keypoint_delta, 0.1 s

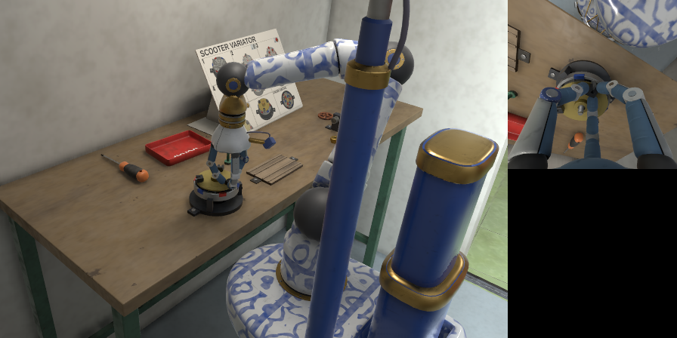R -27 585 954, -1 100 1, -68 0 -74, 15, tips 0 -15 146, 14 8 146, -14 8 146. Base. Camera 667, 3 50 86, 100 -6 0

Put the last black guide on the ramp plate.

R500500500490500488510500510t500503499i494498498m505498498 B500500500
